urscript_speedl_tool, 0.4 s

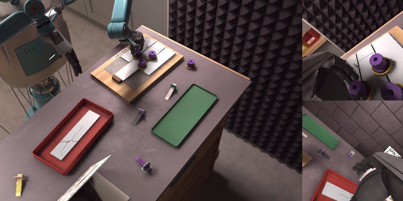R -333 881 871, 0 100 0, 69 0 -72, 96, tips 15 -12 123, 21 106 124, 4 106 125. L -101 1066 1122, 0 100 0, -43 0 -90, 31, tips 15 -24 124, 24 -70 125, 6 -70 126. Base. Camera 1130, -3 79 62, 100 3 0

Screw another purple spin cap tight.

speedl(in_tool([0.000, 0.000, 0.000, 0.00, 0.00, 0.00]), a=5) # right
rq_move(0) # right
set_thumb([0.000, 0.000, 0.000]) # right
set_index([0.000, 0.000, 0.000]) # right
set_middle([0.000, 0.000, 0.000]) # right
speedl(in_tool([0.000, 0.000, 0.000, 0.00, 0.00, 0.00]), a=5) # left
rq_move(236) # left
set_thumb([0.004, -0.048, -0.014]) # left
set_index([-0.004, 0.025, -0.006]) # left
set_middle([-0.001, 0.026, -0.009]) # left
set_base([0.000, 0.000, 0.000])
